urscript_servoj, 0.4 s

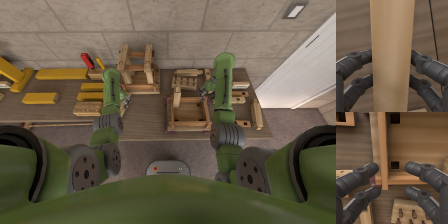R joints 6 -11 78 43 57 -144 -40, 514 -239 200, -1 0 -100, -3 100 0, 32, tips 18 -24 147, 18 24 146, -18 24 147, -18 -24 147. L joints 13 16 34 41 38 -121 -77, 543 323 59, -13 3 -99, 26 97 0, 35, tips 19 25 146, 18 -26 146, -18 -26 146, -18 25 146. Torso joints 793. Base. Head 0 63. Camera 98 1 819, 45 0 -89, 0 -100 0
servoj([0.0981, -0.1941, 1.3630, 0.7549, 0.9929, -2.5066, -0.7034]) # right
rq_move(190) # right
set_thumb([0.018, -0.024, 0.147]) # right
set_index([0.018, 0.024, 0.146]) # right
set_middle([-0.018, 0.024, 0.147]) # right
set_ring([-0.018, -0.024, 0.147]) # right
servoj([0.2326, 0.2878, 0.5967, 0.7083, 0.6631, -2.1183, -1.3447]) # left
rq_move(184) # left
set_thumb([0.019, 0.025, 0.146]) # left
set_index([0.018, -0.026, 0.146]) # left
set_middle([-0.018, -0.026, 0.146]) # left
set_ring([-0.018, 0.025, 0.146]) # left
set_torso([0.793])
set_base([0.000, 0.000, 0.0000])
set_head([-0.0001, 1.1000])

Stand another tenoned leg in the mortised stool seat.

servoj([0.0981, -0.1929, 1.3654, 0.7524, 0.9948, -2.5090, -0.7016]) # right
set_index([0.018, 0.024, 0.147]) # right
servoj([0.2313, 0.2745, 0.6364, 0.7484, 0.7306, -2.2308, -1.2795]) # left
rq_move(213) # left
set_thumb([0.019, -0.004, 0.133]) # left
set_index([0.018, 0.014, 0.126]) # left
set_middle([-0.018, 0.014, 0.126]) # left
set_ring([-0.018, -0.013, 0.127]) # left
set_torso([0.792])
set_base([0.000, 0.000, 0.0001])
